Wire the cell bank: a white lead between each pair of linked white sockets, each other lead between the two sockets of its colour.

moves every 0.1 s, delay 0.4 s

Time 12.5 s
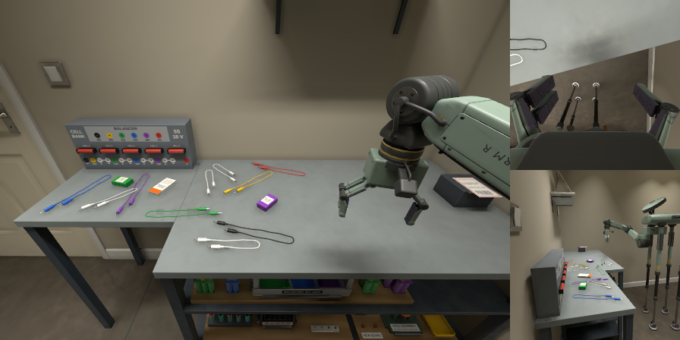C531 R568581337500600500597500474120e592546254

hold
R499500500
R496501501500500501500
R491502503500500503500
R485503504501499505500e500501503
R479504505501499508500e500501503
R472504505500500510500e500501505
R465505506500500512500e501503508
R459505506500500514500e501504509
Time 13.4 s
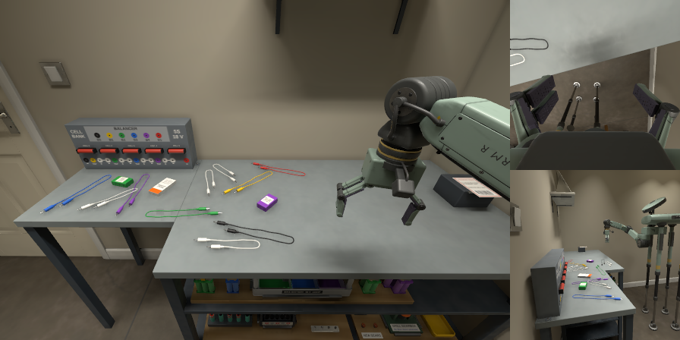C531 R566582337498600500597502474120e592546254

R452503506499500516500e501505511
R447501505498501518500e500505512
R443498503497502520500e500506512
R439494500495503523500e500507513
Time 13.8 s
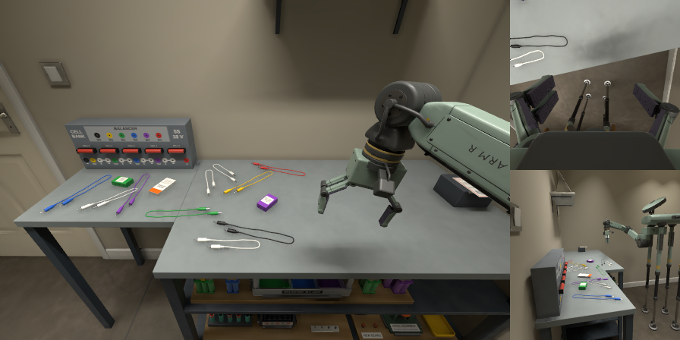C531 R553584340482598501595517475120e592547258

R435489498492503525500e500507516
R433485496490504525500e500508517
R431479495487506527500e499509518
R432474493483507528500e499510518
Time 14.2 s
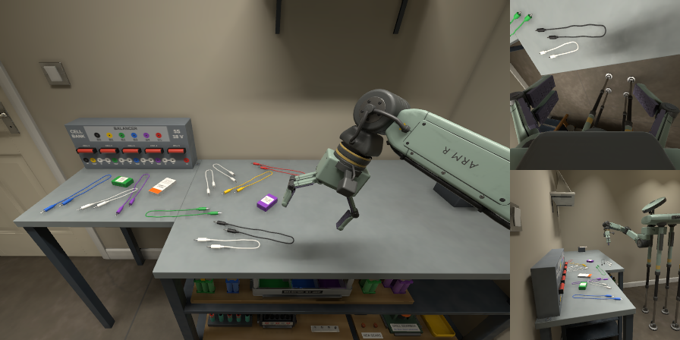C531 R533584341461592498589537473120e592548262

R435469493479507528500e498510520
R438464493476508527500e497510521
R443462495472509526500e497511520
R447460498467509525500e496512522
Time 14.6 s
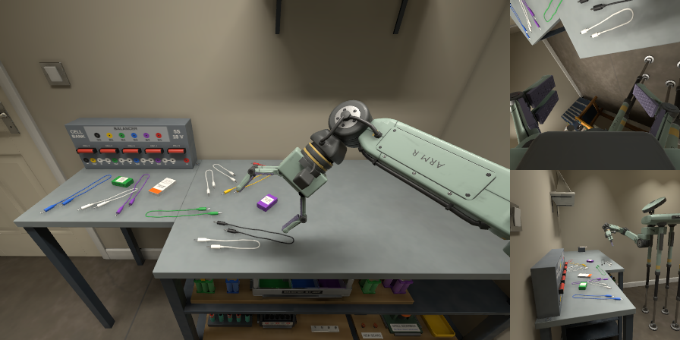C531 R505578340430571489568561460120e592551269

R451460503463509524500e494512524
R457464509460509522500e493512523
R460468513455509520500e493514523
R463476519452508516500e492514524
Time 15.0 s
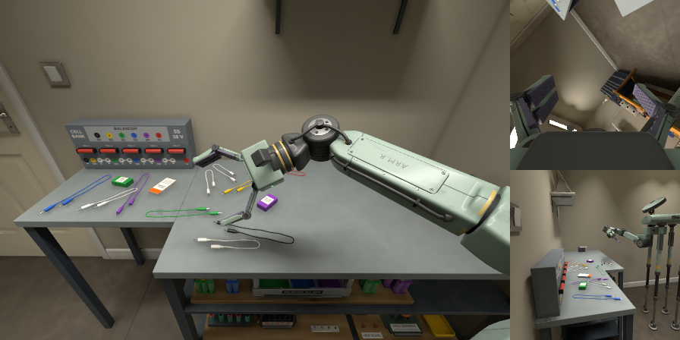C531 R478564337408535480538562431120e590554278

R466485523451508513500e490513524
R466495526448508510500e489511523
R465504527447509506500e487511524
R465512525451510501500e486509523
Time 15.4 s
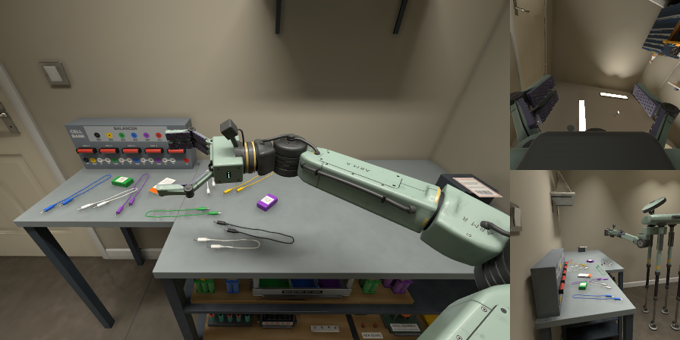C531 R459548339401494485514519403120e586558288

R470516519458510497500
R476517512465511493500
R482516506471511490500e489503514
R488515501476510488500e490499511
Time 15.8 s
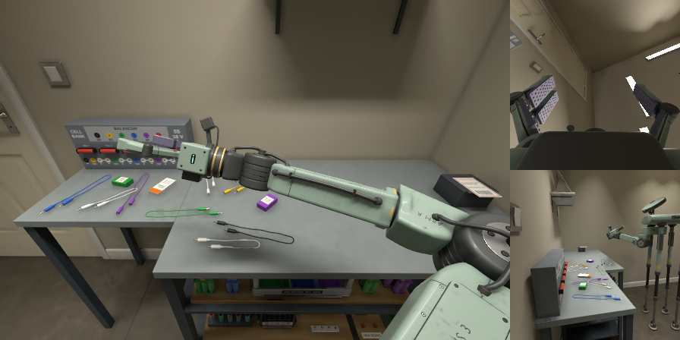C531 R444545350403477508505449414120e581562298

R493514496480509487500e490499510
R498514491482509486500e490500510
R502514487484508485500e491498509
R506515483485507484500e490498509
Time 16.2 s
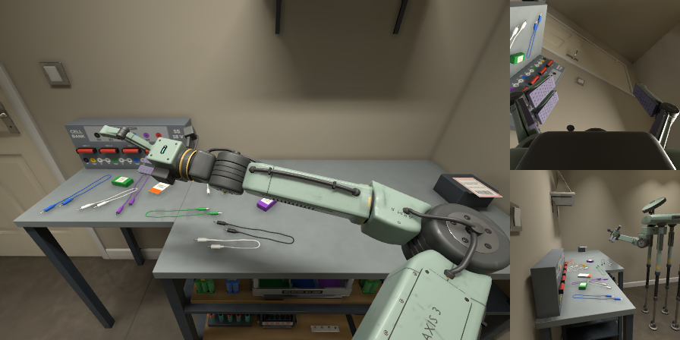C531 R433552355405497530488413453120e576564305

R510516480486507484500e491498508
R513516478487506483500e491497508
R516516475488505483500e490497508
R519516475489505483500e490498508
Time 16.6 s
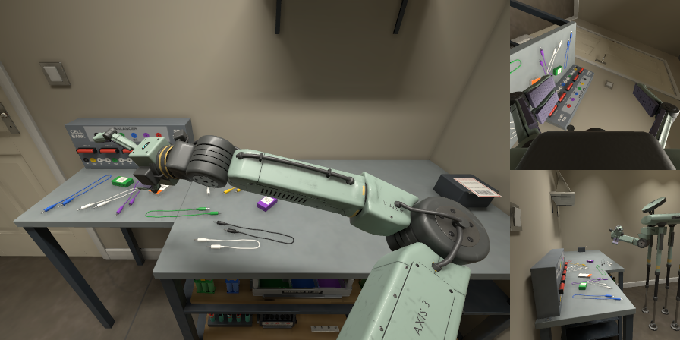C531 R432558352412525539465408481120e572564310

R523516475489505482500e491498508
R524516477489504482500e488498509
R524516479489503482500e488497509
R524517483489503481500e486496510
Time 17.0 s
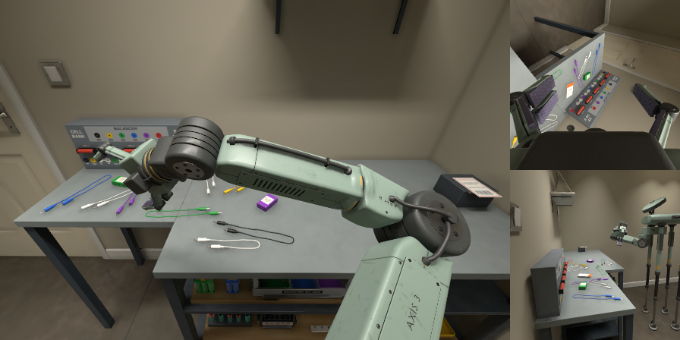C531 R438565341427556539441419504120e567563314

R521519488487504480500e483495512
R516524495483505479500e476494515
R509527502481506480500e472493516
R502526508483506483500
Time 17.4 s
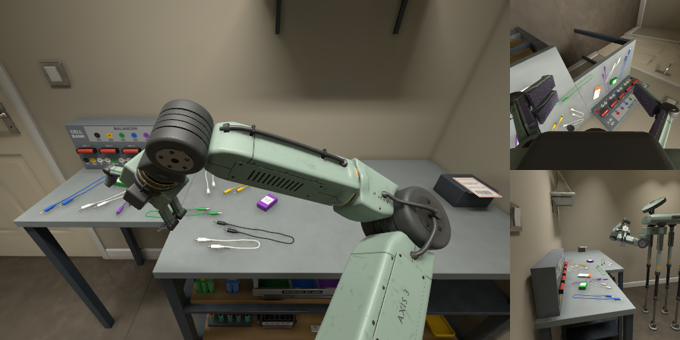C531 R449572331446578532423439519120e563563317

R498524511486506486500
R496521511488506489500e480494509
R497518510491505492500e484495506
R497515509493504493500e487496505
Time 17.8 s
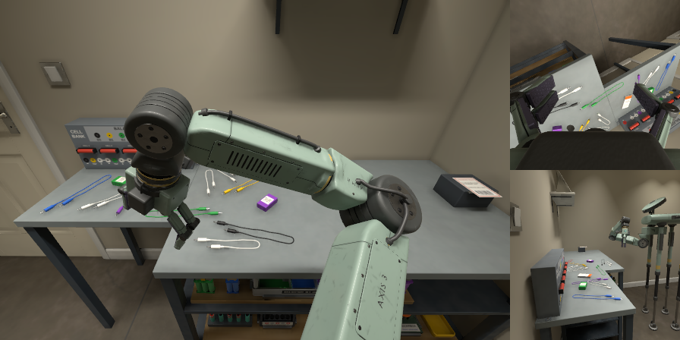C531 R454581329469594516412466534120e555561322

R498513508494504494500e489497504
R499510506496504495500e491497503
R499508505497503496500e494498502
R499505503498501498500
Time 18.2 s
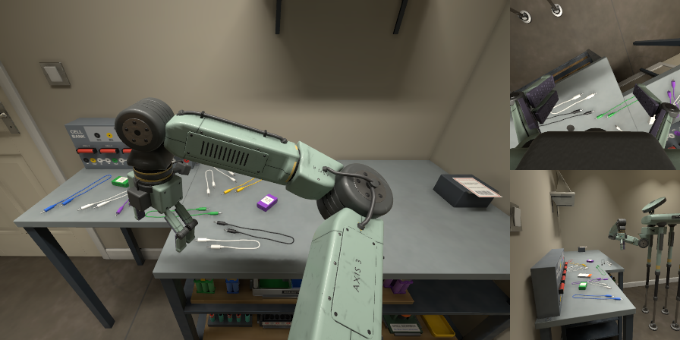C531 R453590334487599500412488545120e546559326

R499503502499501499500
R500502501
hold
hold
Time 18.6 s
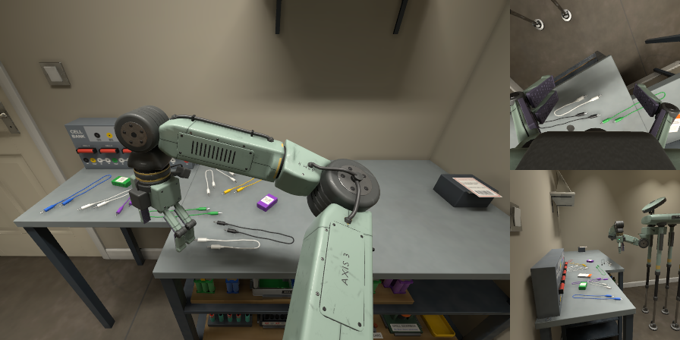C531 R453595336495600493414499550120e542558327

hold
hold
hold
hold
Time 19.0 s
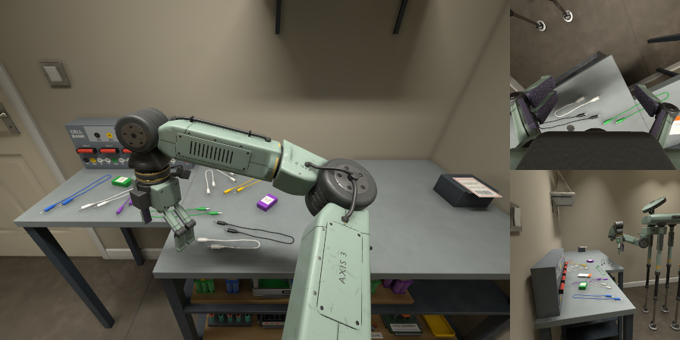C531 R452595337496600493414500551120e541558327

hold
B500503499
B500506498
B500510497
B501513497
B501516496
B501518495
B500521494
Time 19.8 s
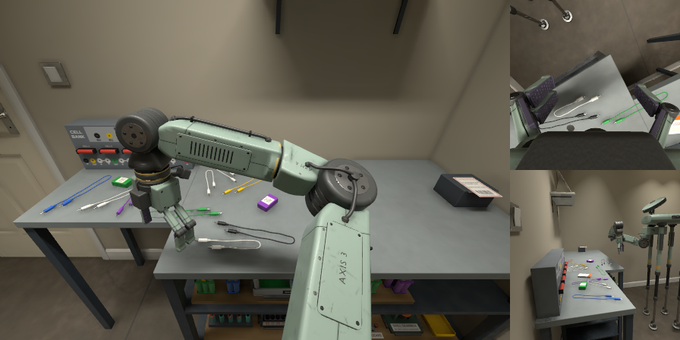C531 R452595337496600493414500551120e541558327

B501524494
B501527493
B501529492
B501532491
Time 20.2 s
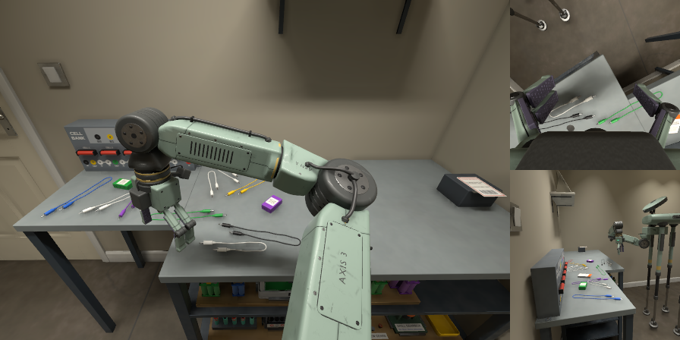C531 R452595337496600493414500551120e541558327

B501534491
B501536490
B502537490
B502539489
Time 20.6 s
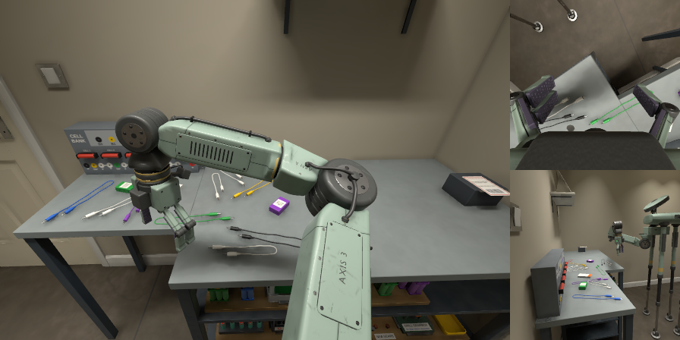C531 R452595337496600493414500551120e542558327

B502541489
B502543488
B502544488
B501544488
